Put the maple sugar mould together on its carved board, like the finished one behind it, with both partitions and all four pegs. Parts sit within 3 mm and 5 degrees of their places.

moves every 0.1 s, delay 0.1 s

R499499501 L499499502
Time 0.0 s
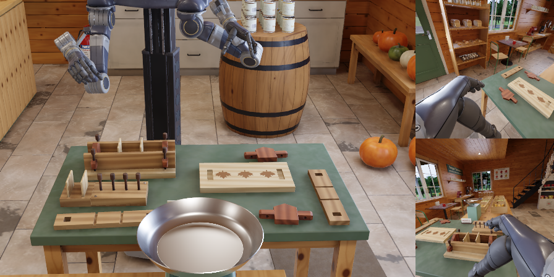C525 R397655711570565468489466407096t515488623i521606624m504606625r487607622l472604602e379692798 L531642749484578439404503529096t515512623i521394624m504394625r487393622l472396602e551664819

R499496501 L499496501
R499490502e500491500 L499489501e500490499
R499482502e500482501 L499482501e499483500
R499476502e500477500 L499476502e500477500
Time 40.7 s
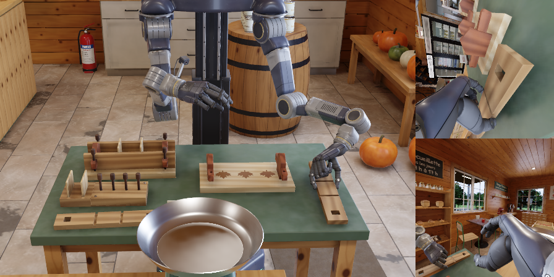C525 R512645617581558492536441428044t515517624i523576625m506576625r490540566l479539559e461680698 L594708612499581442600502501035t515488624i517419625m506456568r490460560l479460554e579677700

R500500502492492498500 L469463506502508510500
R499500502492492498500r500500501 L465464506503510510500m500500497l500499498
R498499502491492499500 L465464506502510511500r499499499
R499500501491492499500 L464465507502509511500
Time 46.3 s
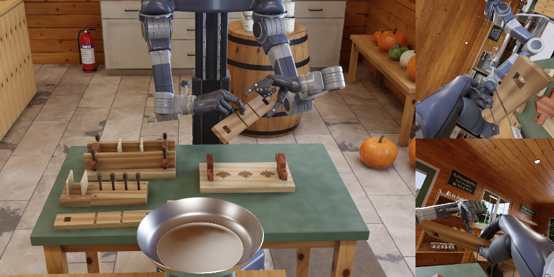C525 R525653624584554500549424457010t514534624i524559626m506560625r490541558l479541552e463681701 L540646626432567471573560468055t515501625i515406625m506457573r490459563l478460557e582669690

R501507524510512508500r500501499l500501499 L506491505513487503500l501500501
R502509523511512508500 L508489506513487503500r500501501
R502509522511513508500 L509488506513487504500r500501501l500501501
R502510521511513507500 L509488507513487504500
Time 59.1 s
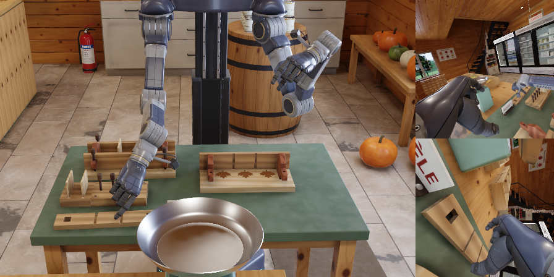C525 R435707573442581495508500400054t515499624i515594625m506544575r490540566l478539559e452667679 L555633634439576478533550580054t515500625i515406625m506457574r490460566l478461559e584675701

R495512501
R494516501
R495517501
R495515501500500501500
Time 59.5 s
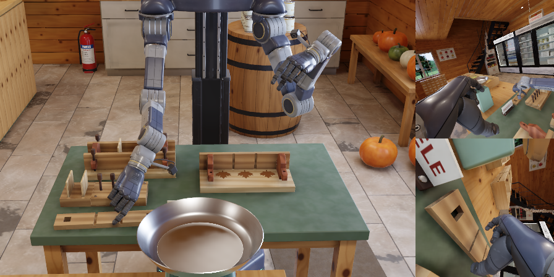C525 R433712573442581495508500400054t515499624i515594625m506544575r490540566l478539559e452667679 L555633634439576478533550580054t515500625i515406625m506457574r490460566l478461559e584675701

R496511501
R498506501
hold
hold
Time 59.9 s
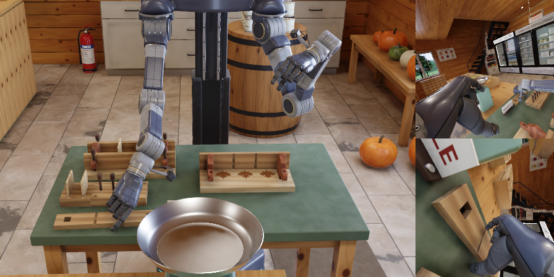C525 R432717573441581495508500400054t515499624i515594625m506544575r490540566l478539559e451666679 L555633634439576478533550580054t515500625i515406625m506457574r490460566l478461559e584675701

hold
Lt500501500i501498500m499500505
Lt500505500i503494500m499495523
Lt500509499i506491500m499471544
Lt500510498i507492499m499448542
Li505495499m500451524
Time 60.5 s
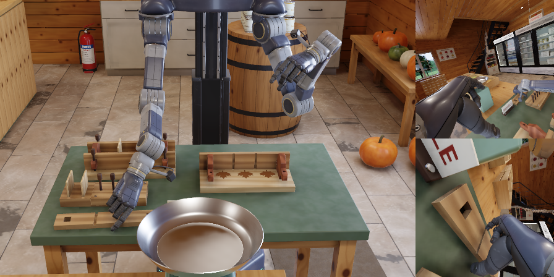C525 R432717573441581495508500400054t515499624i515594625m506544575r490540566l478539559e451666679 L555633634439576478533550580073t515507624i520397625m504441612r490460566l478461559e584675701

Lm502465505
Lm502484500
hold
hold
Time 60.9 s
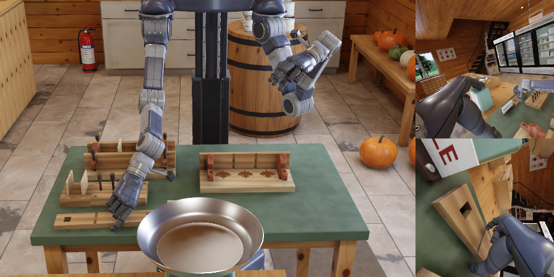C525 R432717573441581495508500400054t515499624i515594625m506544575r490540566l478539559e451666679 L555633634439576478533550580096t515512623i524395625m506395625r490460566l478461559e584675701

Rt500509500i500491500 Lt500487502i500507501m500508500
Rt500514500i500486500 Lt500482502i500512501m500512500
R499500501t500514500i500486500 Lt500484501i500510500m500512500
Rt500512500i500488500 Lt500488500i500506498m500512500
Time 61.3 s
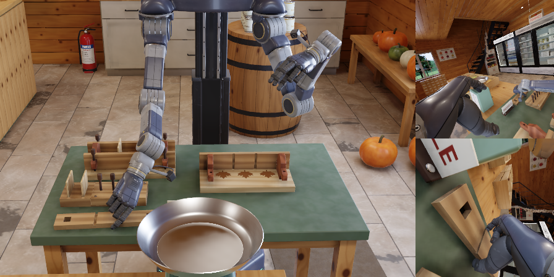C525 R432717573441581495508500400037t515510624i515583625m506544575r490540566l478539559e451666679 L555633634439576478533550580074t515496625i523407626m507406625r490460566l478461559e584675701

Rt501507500i501492500m500500499r500500499 Lt500488500i500507499m500512500
Rt502519498i502480498m500500497r500500497l501500498 Lt500492500i500511500m500512500
Rt503531494i504469493 Lt500495500i500512500m500505500
Rt503532494m500500497r500500497l501501497 Li500505500m500505500
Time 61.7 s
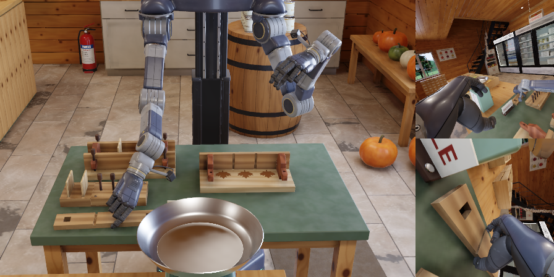C525 R432717573441581495508500400036t515511624i515581625m506544573r490540565l479539558e451666679 L555633634439576478533550580053t515486625i523417626m507419625r490460566l478461559e584675701

Rt503533493i504467492m500500497r500500497 Lt500501500m500501500
Rm500500497r500500497l500500498 Lt500491499i500504500m500506499r500500499l501500499
Rm500500497r500500497l500500498 Lt500498500i500502500m500501500r501500500l501500500
Rm500500497r500500497l500500498 Lt500501500r500500501
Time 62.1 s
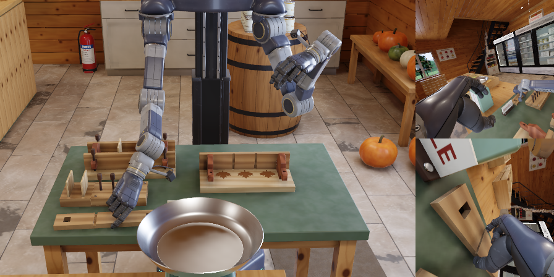C525 R431716573441581495508500400035t515512624i516581625m506544569r490540561l479540555e451666679 L555633634439576478533550580043t515481624i523422625m506423625r490460566l479461559e584675701

Lr500500501
Rm500500497r500501498l500501498
hold
Rm500500497r500501498l500501498
hold
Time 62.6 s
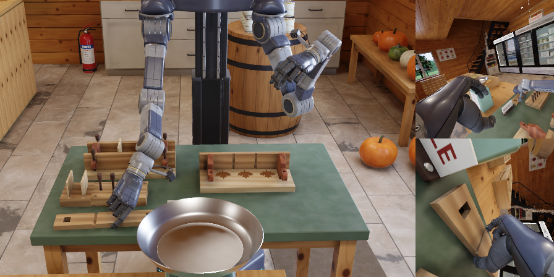C525 R431716573441581495508500400035t515512624i516581625m506544565r490540558l478541552e451666679 L555633634439576478533550580047t515484624i524422625m507422625r490460566l479461559e584675701

hold
R500497502m500501499r499501499
R500488502
R501476502498500499500
R502464503495499498500r500502499
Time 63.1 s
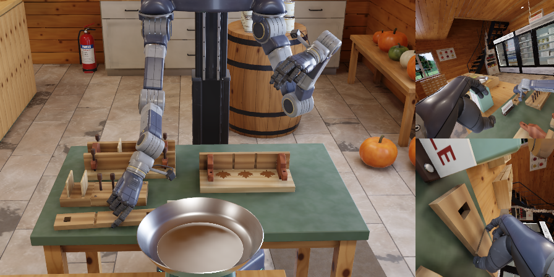C525 R432713573441581495508500400035t515512624i517581625m506545563r490541556l478541551e451667680 L555634634439576478533550580047t515484624i524422625m507422625r490460566l479461559e584675701

R504457507493497498500
R508452510491496497500
R514451513490496497500
R520453517489496497500
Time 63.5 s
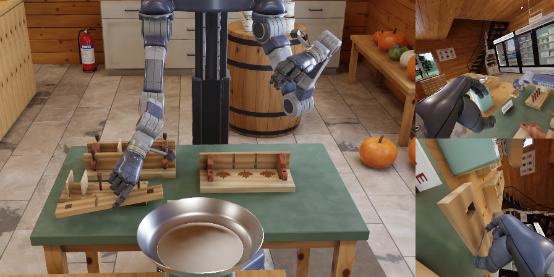C525 R435695576445582483512488402035t515512624i517581625m506545562r490543556l478541551e451673686 L555633634439576478533550580047t515484624i524422625m507422625r490460566l479461559e584675701

R526458520488496496500
R530463523489496496500
R534467526489496497500
R537472528489496497500t504533493i501468492
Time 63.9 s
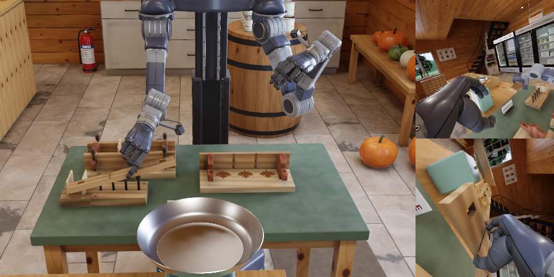C525 R446677584451580466517470406035t515512624i517581625m506545562r490543556l478541551e453679695 L555633634439576478533550580047t515484624i524422625m507422625r490460566l479461559e584675701

R539477529489496496500
R540480530490496496500
R541483530490496497500
R541487530490497497500t500533492
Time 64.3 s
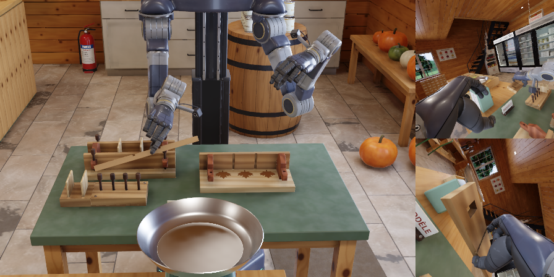C525 R464668596458576450521455413035t518512625i514580625m506545562r490543556l478541551e456684706 L555633634439576478533550580047t515484624i524422625m507422625r490460566l479461559e584675701

R541490531490497497500 L498500501
R542492532490496497500 L496502501502499498500
R542495532490496497500 L493504501503497496500
R542497531491496497500 L490506500504496495500
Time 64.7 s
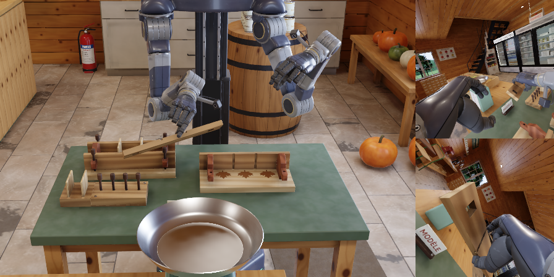C525 R483664609465569437523441423035t518512624i514580625m506545562r490543556l478541551e457687716 L554634634440577479533548581047t515484624i524422625m507422625r490460566l479461559e584675700

R541499531491496497500t499533492 L488508499506495494500
R541502531490497497500 L486509499507494493500
R542504531490497497500 L485509498507493492500
R542506531489496496500 L485509498508493491500
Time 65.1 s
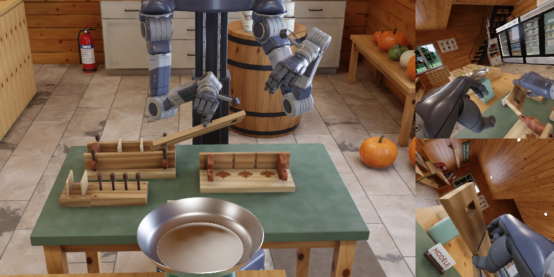C525 R502664622471560426524429433035t516512624i514580625m506545562r490543556l478541551e456688722 L549638633450584482530537588047t515484624i524422625m506422625r490460566l479461559e583674698

R541508531489496496500 L485509498508493491500
R540511531488495496500t499533493 L485509498508493492500
R538513530488495496500 L485509498508493492500e501491487
R535515527488495496500 L486509497508493491500
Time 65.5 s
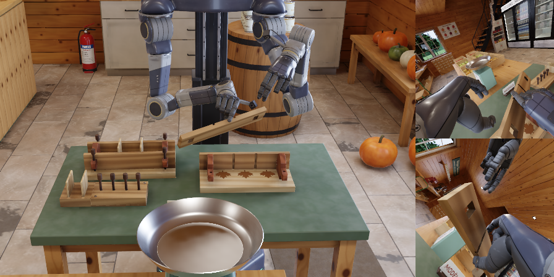C525 R518667633479550416524419446035t516512624i514580625m506545562r490543556l478541551e456689724 L544643632461591487525524594047t515484624i524422625m506422625r490460566l479461559e583672694

R529514522489496496500 L486508497508494491500
R519512515491497497500 L486508498508494491500
R511508509494498498500 L486508498508493491500
R504504504 L486507498507493492500
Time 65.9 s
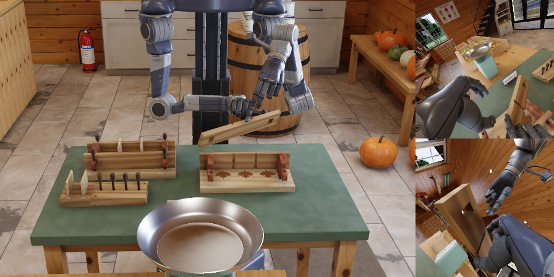C525 R531673642487536408522410462035t514512624i514580625m506545562r490543556l478541551e457689723 L539647631474597496518509598047t515484624i524422625m506422625r490460566l479461559e582667688

L486507498507493492500
L487507498508493491500
L488507498508494491500
L488507498508494492500e499480484
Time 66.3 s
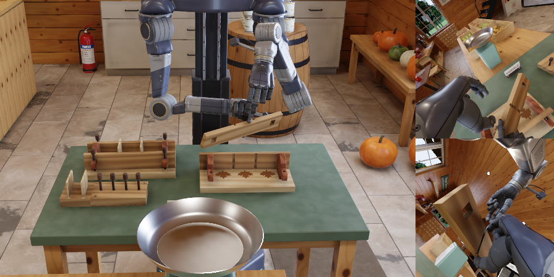C525 R533674643488534407521409464035t514512624i514580625m506545562r490543556l478541551e458689723 L534651630487599505507496600047t515484624i524422625m506422625r490460566l479461559e578661681

L489506498508494492500e510471483
L491506498508493492500e514465483
L491506498508493492500e510464484
R499499502 L491506499508493492500e505465485
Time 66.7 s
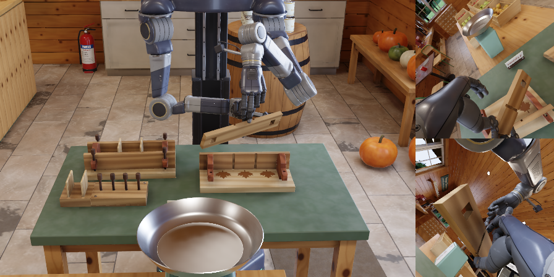C525 R533674643488535407521409464035t514512624i514580625m506545562r490543556l478541551e458689723 L530654629499599517496483598047t515484624i524422625m506422625r490460566l479461559e581650673

L491506499508493492500e501466486
L492506499508493492500e497467487
L493506500508494492500e493469488
L494505500508494491500e492470490
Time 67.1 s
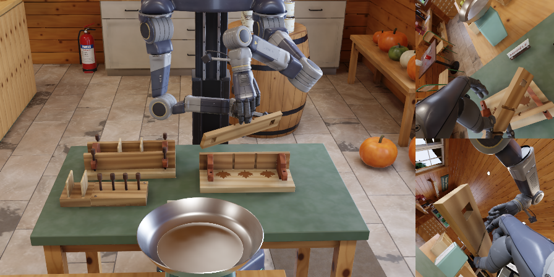C525 R533674643487535407521409464035t514512624i514580625m506545562r490543556l478541551e457689723 L526657628510594531481471594047t515484624i524422625m506422625r490460566l479461559e581632666

L495505501508493491500e488472491
L495505501507493492500e488474493
L496506501507494492500e487474494
L497505502508494492500e485476495
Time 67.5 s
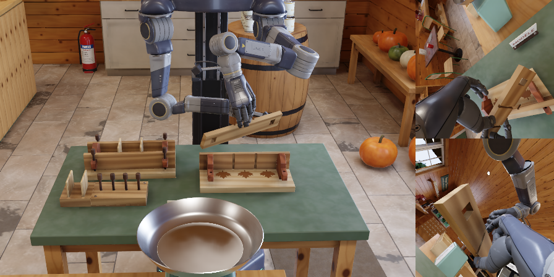C525 R533674643487535407521409463035t514512624i514580625m506545562r490543556l478541551e457689723 L525660629518588544468463587047t515484624i524422625m506422625r490460566l479461559e575619662

L498504502507494493500e483480495
L499504502506495494500e485486496
L499503502505496495500e488488499
L500502502503497496500
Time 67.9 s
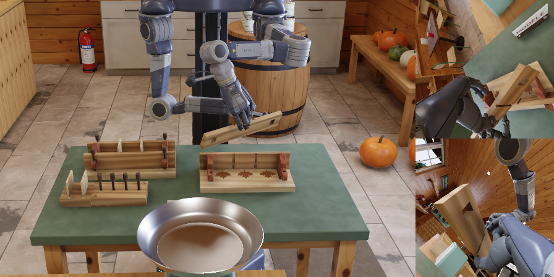C525 R532674643488535407521409464035t514512624i514580625m506545562r490543556l478541551e457688723 L524661629523581555456458580047t515484624i524422625m506422625r490460566l479461559e569612661

L500500502502498497500e492495499
hold
hold
L500500501
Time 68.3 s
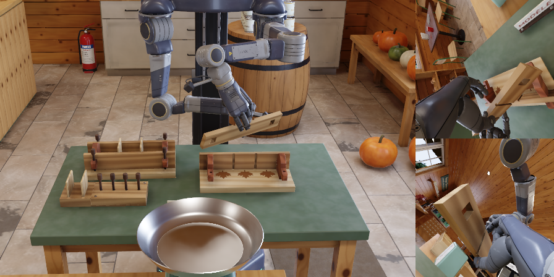C525 R532674643488535407521409463035t514512624i514580625m506545562r490543556l478541551e457689723 L524662630524578557453458577047t515484624i524422625m506422625r490460566l479461559e567611661

L500500501
hold
hold
L500500502
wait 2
L502507507500499500500t500497500i500503500m500502500e505498501
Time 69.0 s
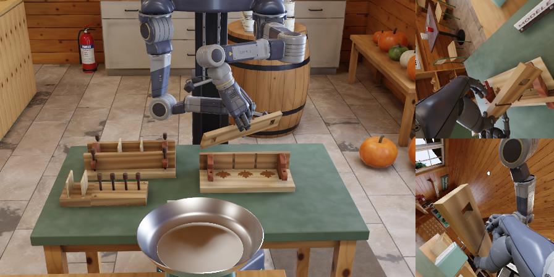C525 R532674643488535407521409463035t514512624i514580625m506545562r490543556l478541551e457689723 L525662630524578557453458577047t515484624i524422625m506422625r490460566l479461559e567611661

L505515513500498499500t500495500i500505500m500505500e507495501
L506518514500498498500t500495500i500505500e506495501
L505515512500498499500t500495500i500505500m500505500e506498501
L502509508t500496500i500505500m500505500e504497501
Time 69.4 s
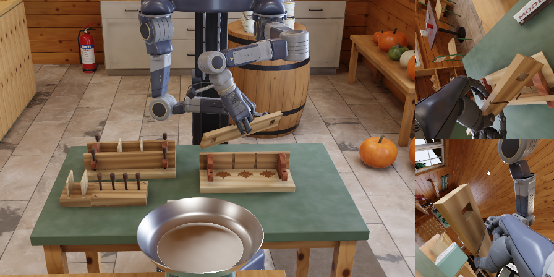C525 R533674643488535407521409464035t514512624i514580625m506545562r490543556l478541551e457689723 L527668634524578558451458576037t515480624i524427625m506427625r490460566l479461559e570610661

L500503504t500496500i500505500m500505500e500499500
Lt500496500i500505500m500505500
Lt499496500i500505500m500505500
Lt499495500i500505500m500505500
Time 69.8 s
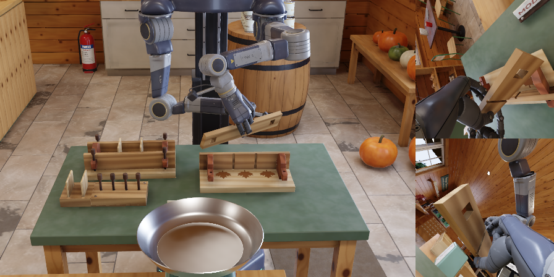C525 R532674643488535407521409463035t514512624i514580625m506545562r490543556l478541551e457689723 L527670635523578558450458576025t515474625i524435626m506434625r490460566l479461559e571609662

Rt503534492 Lt500495500i500505500m500505500
Lt500495500i500505500m500505500
Lt500495500i500506500m500505500
Lt500495500i500506500m500505500
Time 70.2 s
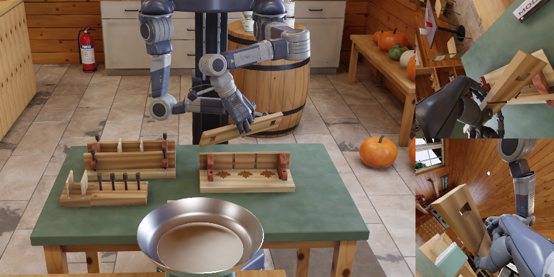C525 R533674643488535407521409464035t514512624i514580625m506545562r490543556l478541551e457689723 L527670635523578558450458576014t515469625i524440626m507440626r490460566l479461559e571609662

Lt500495499i500503499m500502499r500500499
Rt501525496i503475496 Lt502484495i499507497m499506497r500500497l500499498
Rt500509499i501491499 Lt503475490i498511495m499510494l500500497
Rt500499500i500501500 Lt503473489i497513495m499512494r500500497l501500497
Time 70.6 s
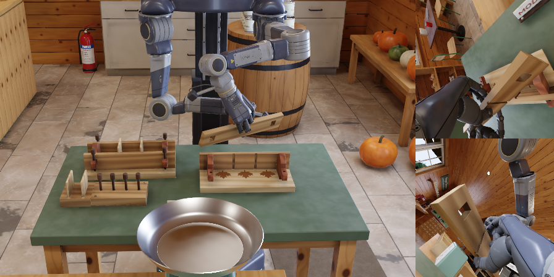C525 R532674643487534407521409464036t514511624i514581625m506545562r490543556l478541551e457689723 L527670635523578558450458576011t515467624i524441626m506440625r490460564l479461558e571609662

R500498501t500498500i500502500 Lt503473489i497515494m499514494r500500497l501499498
Rt500497500i500503500 Lr500500497l501499498
Rt500497500i500504500 Lr500500497l500500498
R500499502t500490500i500511500m500499505r500498504l500500503 Lr500500497l500500498
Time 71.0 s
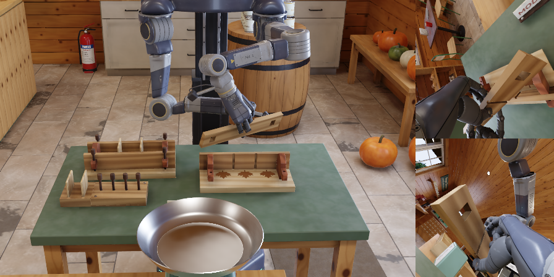C525 R533673643487534407521409464042t514507624i514584625m506545562r490543556l478541551e458689723 L527670635523578558450458576010t515466624i525441626m506441625r490460561l479460555e571609662

R500497509t501489499m500499506l500499503
R501494518t501494500i501506500m500501507r500498507l501498506 L500499500r500499497l500499498
R502493524t501499500i501502500m500500506l500499503 L501497494498502499500e496491500
R501491526501501499500t500502500m500500505r500500504l500500503 L501496486496506499500e495484501
